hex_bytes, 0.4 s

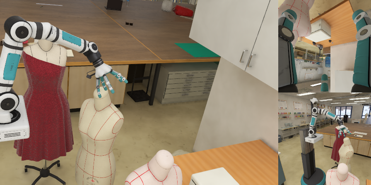R -35 763 1491, 61 78 -16, 74 -49 46, 158, tips 0 -90 147, 86 -28 147, 53 73 147, -53 73 147, -86 -28 147. Camera 2149, 7 46 89, 99 -15 0

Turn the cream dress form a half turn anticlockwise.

C8A7DA6888E4724AD4000800800800800800800800800800800800800800800800
